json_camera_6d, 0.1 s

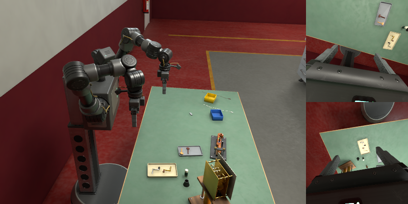R -85 76 1269, -1 86 50, 4 -50 86, 110. L 70 -90 1611, -1 86 50, -4 50 -86, 110. Base. Camera 1105, 1 -86 -50
{"right": {"position": [-0.085, 0.076, 1.269], "rotation": [-0.999, -0.029, 0.027, 0.038, -0.503, 0.863], "gripper": 0.110}, "left": {"position": [0.070, -0.090, 1.611], "rotation": [0.999, 0.029, -0.027, -0.038, 0.503, -0.863], "gripper": 0.110}, "base": [0.000, 0.000, 0.000]}

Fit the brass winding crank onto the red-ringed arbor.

{"right": {"position": [-0.079, 0.085, 1.275], "rotation": [-1.000, 0.014, -0.008, -0.014, -0.508, 0.861], "gripper": 0.070}, "left": {"position": [0.070, -0.090, 1.612], "rotation": [0.999, 0.029, -0.027, -0.038, 0.503, -0.863], "gripper": 0.110}, "base": [0.000, 0.000, 0.000]}
